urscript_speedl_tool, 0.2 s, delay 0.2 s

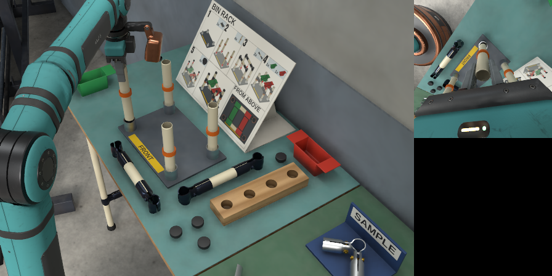R -239 783 1080, 0 100 0, 1 0 100, 27. Camera 1798, 0 69 72, 100 0 0

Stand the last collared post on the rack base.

speedl(in_tool([0.001, 0.000, 0.022, 0.00, 0.00, 0.00]), a=5)
rq_move(252)
